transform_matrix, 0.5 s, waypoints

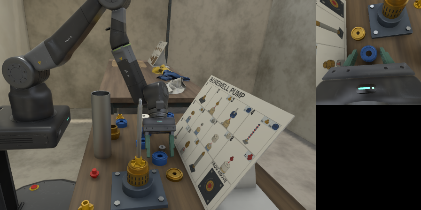R 537 -268 750, -2 -64 -77, -100 3 0, 68. Base. Camera 406 -839 1129, 18 92 -33, 98 -17 6
matrix: -0.020 -1.000 -0.020 0.537 -0.766 0.029 -0.642 -0.268 0.643 0.002 -0.766 0.750; gripper: 0.068
base: 0.000 0.000 0.000

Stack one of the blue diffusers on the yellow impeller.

matrix: -0.021 -1.000 -0.018 0.537 -0.767 0.028 -0.642 -0.268 0.642 0.000 -0.767 0.740; gripper: 0.028
